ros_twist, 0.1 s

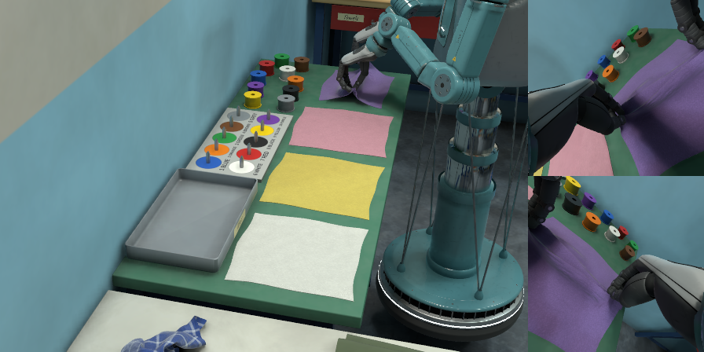R 350 -150 46, 0 0 -100, 100 -10 0, 0, tips 12 49 121, 20 51 124, 3 56 126. L 367 36 43, -1 0 -100, -100 9 1, 0, tips 17 -42 122, 21 -55 125, 4 -55 123. Base. Camera 238 2116 917, 16 -85 -49, -98 -19 2

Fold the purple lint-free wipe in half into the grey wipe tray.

right_twist: {linear: {x: -0.002, y: 0.000, z: 0.040}, angular: {x: 0.00, y: 0.00, z: 0.00}}
right_gripper: {position: 0.000}
right_thumb: {thumb_x: 0.000, thumb_y: 0.000, thumb_z: 0.000}
right_index: {index_x: 0.000, index_y: 0.000, index_z: 0.000}
right_middle: {middle_x: 0.000, middle_y: 0.000, middle_z: 0.000}
left_twist: {linear: {x: 0.002, y: -0.001, z: 0.044}, angular: {x: -0.02, y: -0.06, z: 0.00}}
left_gripper: {position: 0.000}
left_thumb: {thumb_x: 0.000, thumb_y: 0.000, thumb_z: 0.000}
left_index: {index_x: 0.000, index_y: 0.000, index_z: 0.000}
left_middle: {middle_x: 0.000, middle_y: 0.000, middle_z: 0.000}
cmd_vel: {linear: {x: 0.000, y: 0.000}, angular: {z: 0.00}}
